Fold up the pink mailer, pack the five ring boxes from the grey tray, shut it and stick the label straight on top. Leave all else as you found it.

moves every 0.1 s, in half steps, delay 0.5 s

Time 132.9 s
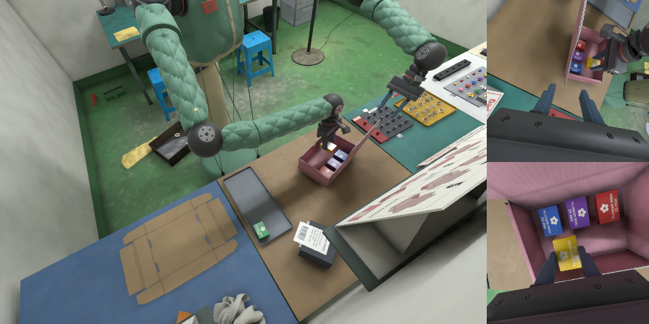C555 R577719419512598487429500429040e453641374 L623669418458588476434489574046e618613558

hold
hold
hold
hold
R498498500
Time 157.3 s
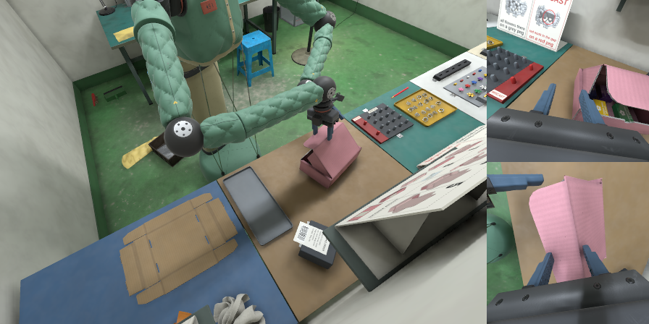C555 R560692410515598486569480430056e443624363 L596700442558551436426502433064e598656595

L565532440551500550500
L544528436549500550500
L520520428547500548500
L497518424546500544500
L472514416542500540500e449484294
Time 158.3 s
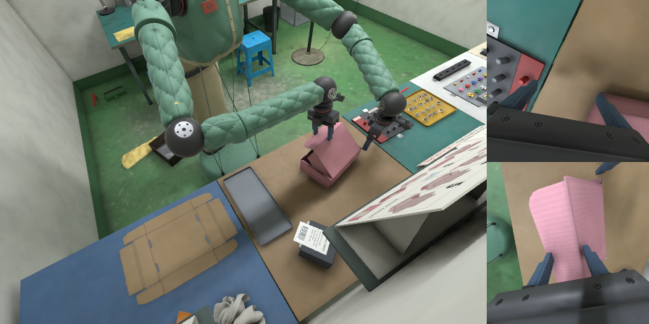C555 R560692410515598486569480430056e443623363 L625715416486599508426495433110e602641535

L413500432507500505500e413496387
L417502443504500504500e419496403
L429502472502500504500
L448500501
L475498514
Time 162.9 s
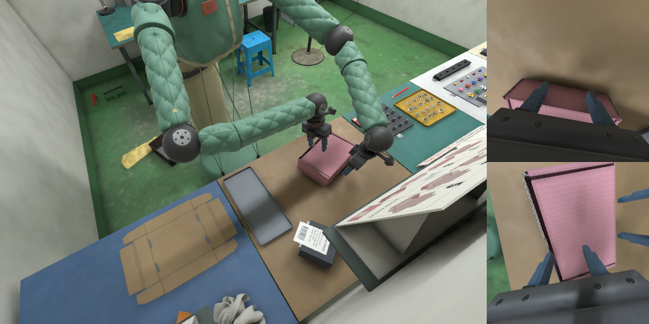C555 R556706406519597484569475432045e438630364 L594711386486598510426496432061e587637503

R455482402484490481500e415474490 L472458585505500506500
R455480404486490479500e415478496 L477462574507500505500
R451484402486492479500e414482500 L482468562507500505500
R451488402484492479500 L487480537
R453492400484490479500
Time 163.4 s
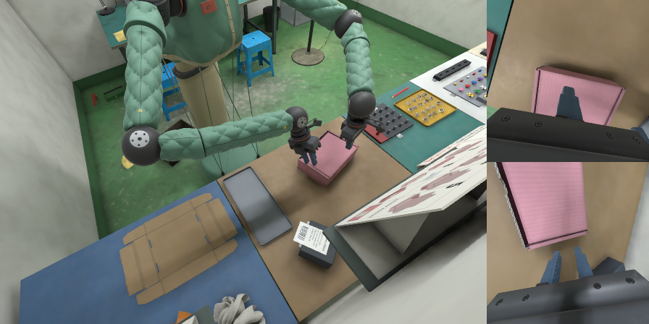C555 R544701376538589474568454443026e408622357 L589693403500600495426496433000e604633532

R455500402484490477500 L498498504
R453508398482490478500
R455512406482488478500
R455512406482488476500
R460510417484490477500
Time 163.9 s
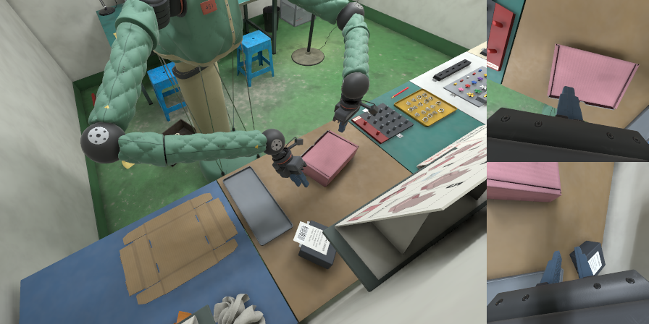C555 R533698350555576467562436456026e384616357 L585687416497600498426496433000e608632541

R468508437488492483500
R481504464493496489500
R493500489
hold
R500496504
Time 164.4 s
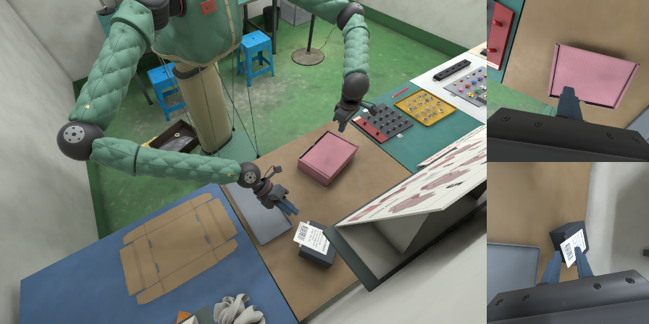C555 R523702323572558463551419472026e367617361 L585687416497600498426497433000e608632541

hold
hold
hold
R500496504
hold
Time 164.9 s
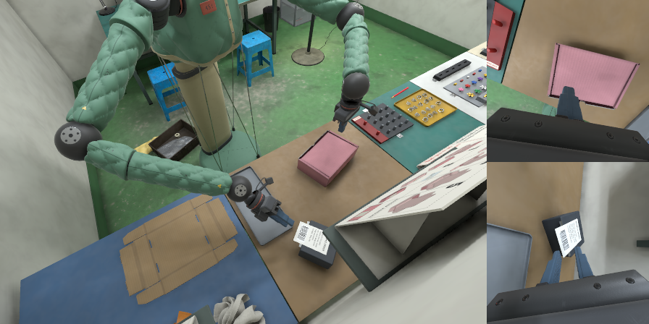C555 R521703318576553463547415476026e365619362 L585687416497600498426497433000e608632541

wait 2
R502508504493500491500e512528505
R506518501490500481500e510558517
R508526503488498479500e507584530
R508522501488498479500e504596540
R508522501488500479503e504606548
R514522497490500479500e513616557
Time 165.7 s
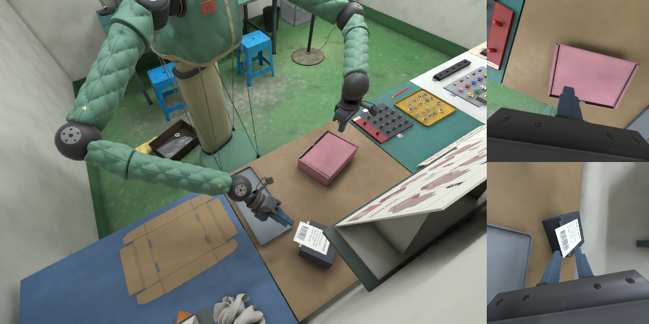C555 R521703318577551462545414477026e364620363 L585687416497600498426497433000e608632541

R523520492490500481500e528622562
R531514485493502487495e542592542
R535504483e549548514
R527494488
R510496499500500500500
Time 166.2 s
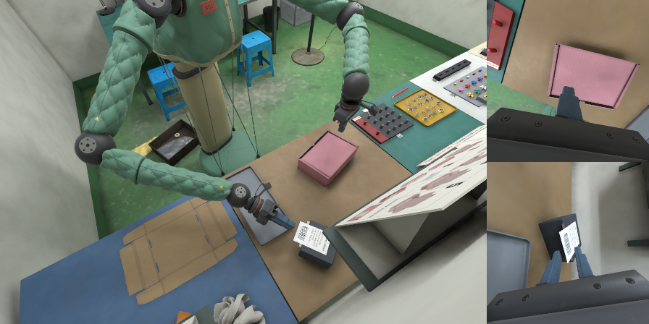C555 R525710317585532459529405486029e363642373 L585687416497600498426497433000e608632541

hold
R498494502500500500484
hold
R500496502
R500496502500500500493
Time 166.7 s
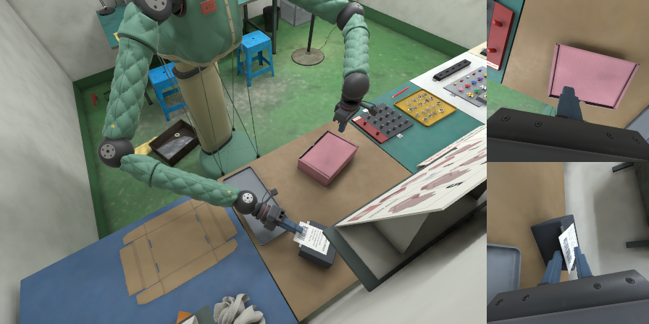C555 R532712314587526458524404488024e369654378 L585688415497600498426497433000e608632541

hold
hold
hold
R498500502
R498486502500500502500
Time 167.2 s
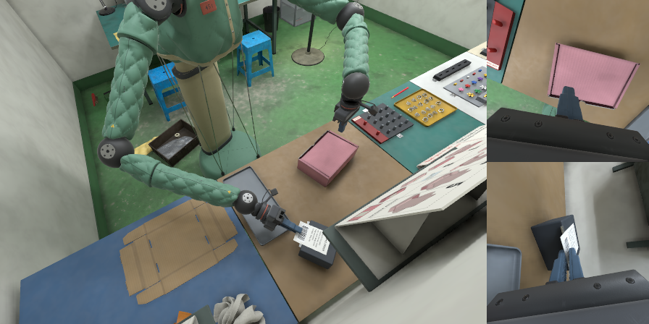C555 R532711314587526458523403488000e369653378 L585687416497600498426497433000e608632541

R498466504
R498440504
R499432506
R498430504
R500436504
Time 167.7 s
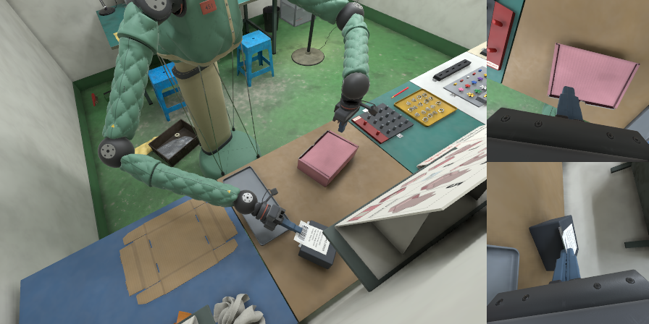C555 R532711314587526458523403488000e369654378 L585687416497600498426497433000e608632541

R500458502
hold
hold
R500496504
R501496508
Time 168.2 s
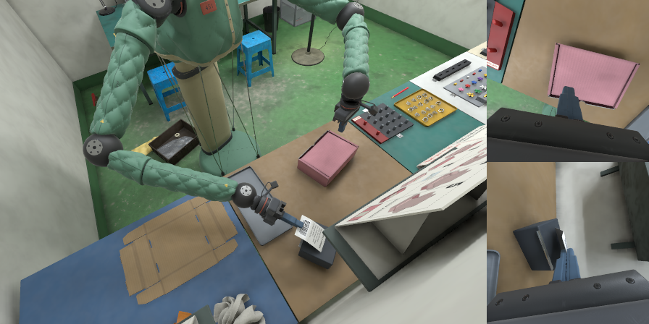C555 R532695314587526458524403488000e366639370 L585687416497600498426497433000e608632541

R511494531500502500500
R523494558500506500500
R534494583500510500500
R537496595498510500500
R537498601498510500500e543536506
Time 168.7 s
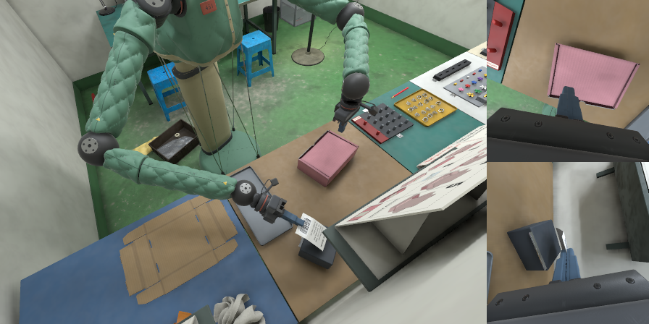C555 R532694314587526458524404488000e365638370 L585687415497600498426497433000e608632541

R537498603500510500500e549540508
R537496601500512500500e551546511
R538498605500512500500e558552517
R538496605500512500500e560554521
R540496605500510498500e564556522
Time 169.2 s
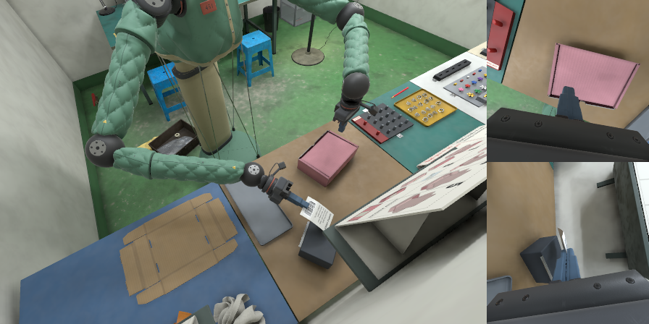C555 R538693331584526452523404487000e369641370 L585687416497600498426497433000e608632541

R539496603500510498500
R540496605500510500500
R539496603500512500500
R540498605500512500500e580560539
R540498607500512500500e582558543
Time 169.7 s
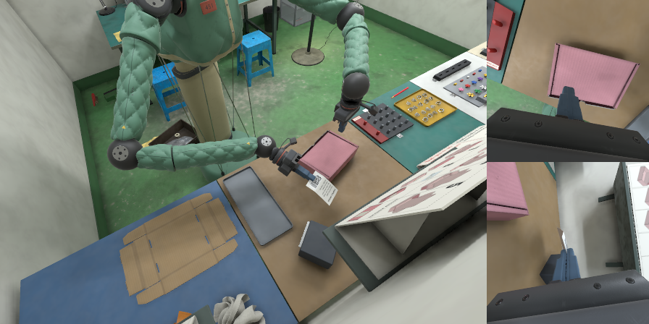C555 R549693360578526443521404484000e383655375 L585687416497600498426497433000e608632541

R537496601498510500500e580554545
R533508595498510500500e573554550
R525520576500508500500 L500498500500500500540
R516536549 L494504478
R504548520500502500500 L486514451
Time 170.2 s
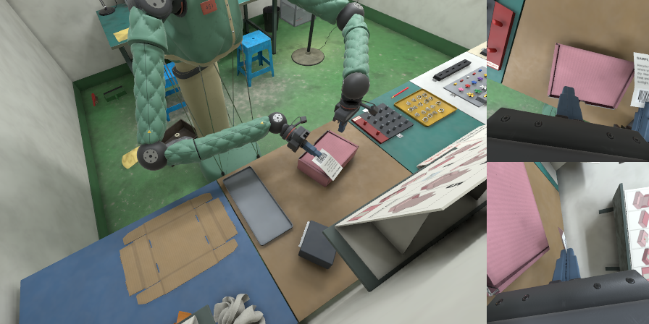C555 R558693384573526437520404482000e396667382 L585687416497600498426497433000e608632541

R494548505 L475522428e469508422
R490544505 L472528414
R491538507 L474538416498500500500
R493534509e501506508 L477550428
R497518506e506500501 L488558461
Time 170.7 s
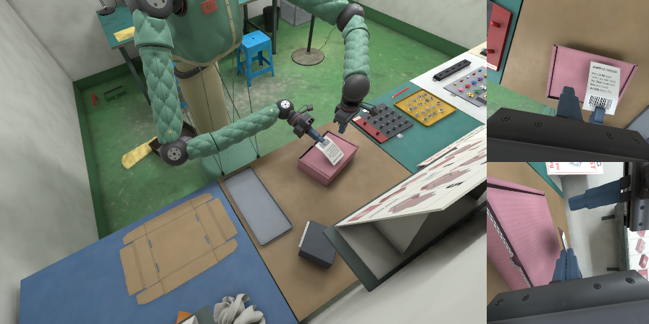C555 R564699403569526432519404481000e411679394 L585688413497600498426496433008e607632539

R499506506 L495560484
L500552502
R500496504500500500514 L500536504
R500496502500500500509 L500516504
hold
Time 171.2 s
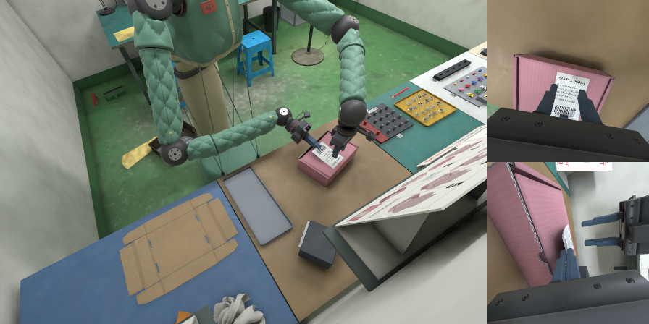C555 R563710404569526432518404481000e409683397 L579701392496600498426496433040e596637518

R498498502
L498508502
hold
hold
hold
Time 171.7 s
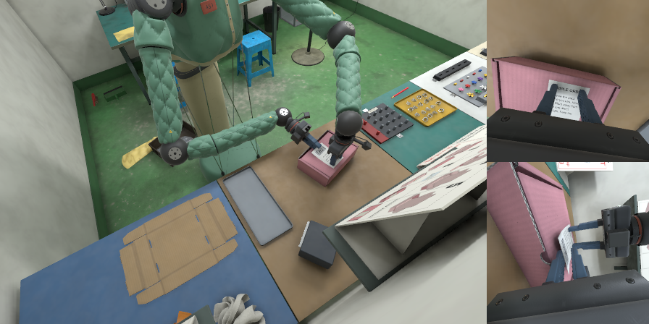C555 R563710404568526432518404481008e409683398 L579708392497600498426496433040e594640518

hold
R500498500
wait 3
R496496504
R493496509
R487498513
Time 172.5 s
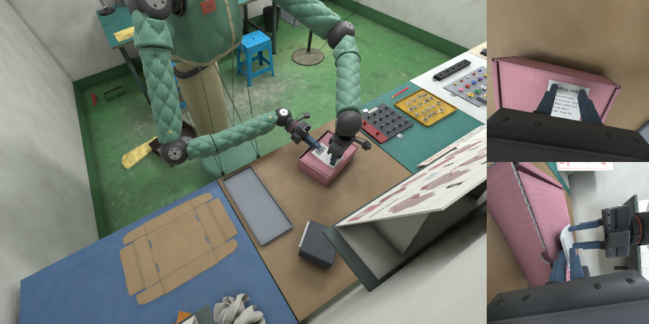C555 R563710404568526432518404481008e409683397 L579708392497600498426496433040e594640518

R484498518
R482496520
R476496524500500500512
R463492537
R448488545500500502540e470504505 L498506502
R432480526505500506536e459488488 L498496502
